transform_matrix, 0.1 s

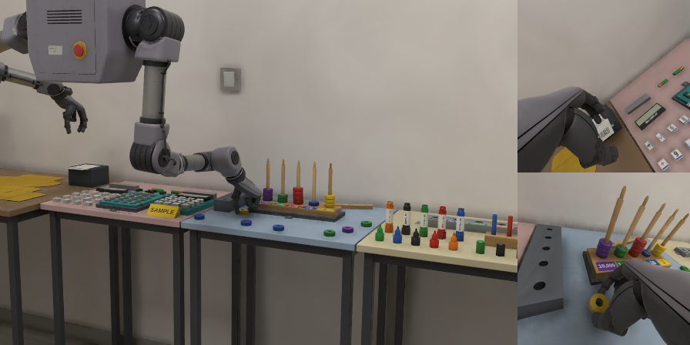R 442 -259 18, 14 26 -96, 81 -59 -5, 16, tips 15 24 124, 22 68 125, 5 44 72, -11 40 65, -27 38 58. L 439 462 243, 0 0 -100, -100 0 0, 48, tips 15 -15 124, 23 -78 125, 5 -78 125, -11 -40 66, -27 -38 59. Base. Camera -1507 -1339 526, 87 46 -17, 47 -88 1
right matrix: 0.574 0.808 0.135 0.442 0.766 -0.588 0.260 -0.259 0.289 -0.045 -0.956 0.018; gripper: 0.016; thumb: 0.015 0.024 0.124; index: 0.022 0.068 0.125; middle: 0.005 0.044 0.072; ring: -0.011 0.040 0.065; little: -0.027 0.038 0.058
left matrix: -0.003 -1.000 -0.001 0.439 -1.000 0.003 -0.001 0.462 0.001 0.001 -1.000 0.243; gripper: 0.048; thumb: 0.015 -0.015 0.124; index: 0.023 -0.078 0.125; middle: 0.005 -0.078 0.125; ring: -0.011 -0.040 0.066; little: -0.027 -0.038 0.059
base: 0.000 0.000 0.000

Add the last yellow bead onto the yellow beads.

right matrix: 0.546 0.828 0.126 0.446 0.786 -0.559 0.264 -0.267 0.289 -0.045 -0.956 0.044; gripper: 0.001; thumb: 0.017 0.041 0.120; index: 0.021 0.051 0.120; middle: 0.005 0.044 0.069; ring: -0.011 0.040 0.062; little: -0.027 0.038 0.056
